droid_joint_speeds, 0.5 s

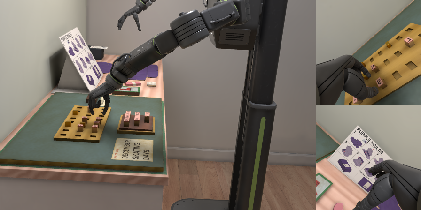R joints -15 134 -7 121 78 -21 60, 475 -352 1100, 0 0 -100, 100 0 0, 81, tips 13 -10 103, 18 89 104, 3 90 105, -11 90 102, -24 88 86. L joints 78 58 -112 100 33 -43 80, 539 290 876, 0 0 -100, -100 -8 0, 15, tips 13 -20 104, 13 -59 106, 5 -37 62, -9 -34 55, -18 -33 49. Torso joints 798. Base. Camera 359 1654 1343, -2 -95 -30, -100 0 6

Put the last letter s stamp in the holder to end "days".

[0.00, 0.00, 0.00, 0.00, 0.00, 0.00, 0.00, 0.00, 0.000, 0.000, 0.000, 0.000, 0.000, 0.000, 0.000, 0.000, 0.000, 0.000, 0.000, 0.000, 0.000, 0.000, 0.000, -0.12, -0.09, 0.03, -0.10, -0.11, 0.03, 0.09, 0.91, -0.002, -0.009, 0.000, -0.001, 0.012, 0.000, 0.000, 0.000, 0.000, 0.000, 0.000, 0.000, 0.000, 0.000, 0.000, 0.000, 0.000, 0.000, 0.000]
